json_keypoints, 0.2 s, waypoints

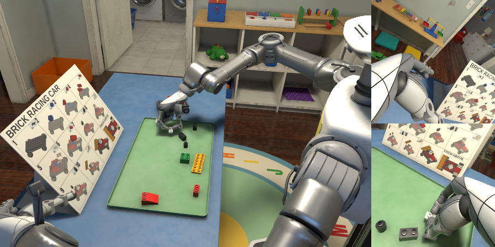R 627 -2 789, -21 26 -94, 78 62 0, 1, tips 18 38 122, 19 63 125, 7 47 70, -11 45 61. L 537 579 995, 47 -79 -40, -77 -59 26, 104, tips 9 10 133, 25 -112 135, 6 -113 135, -11 -113 131. Camera 88 778 1459, 43 -71 -56, -85 -53 2
{"right": {"points": [651.8, -33.3, 901.7, 618.5, -8.7, 788.6, 634.8, 4.3, 788.6], "thumb": [17.6, 38.0, 122.4], "index": [18.5, 63.2, 124.7], "middle": [7.1, 47.0, 69.5], "ring": [-10.8, 45.2, 61.3]}, "left": {"points": [480.9, 673.5, 1042.5, 489.4, 542.6, 1010.6, 584.5, 615.0, 978.7], "thumb": [8.8, 9.9, 133.1], "index": [24.9, -112.5, 134.8], "middle": [6.5, -112.6, 135.3], "ring": [-11.4, -113.2, 131.3]}}

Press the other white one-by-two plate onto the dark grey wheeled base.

{"right": {"points": [659.5, -45.0, 917.3, 628.9, -17.2, 804.2, 645.7, -6.3, 804.1], "thumb": [17.6, 45.0, 120.4], "index": [19.8, 55.1, 121.1], "middle": [7.1, 48.0, 67.5], "ring": [-10.8, 47.2, 60.3]}, "left": {"points": [480.7, 673.3, 1043.0, 489.2, 542.5, 1011.0, 584.4, 614.8, 979.3]}}
